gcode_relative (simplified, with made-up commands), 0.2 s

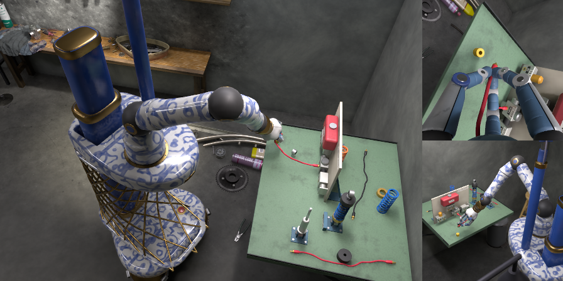R 363 443 758, 10 63 -77, 82 38 42, 0, tips 0 -9 148, 5 3 147, -8 6 148. Base. Camera 743 -520 1923, -38 51 -77, 80 60 0

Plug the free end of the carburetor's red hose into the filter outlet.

G91 G1 X8.6 Y15.6 Z1.8 A3.2 B0.3 C-12.0 S0.0
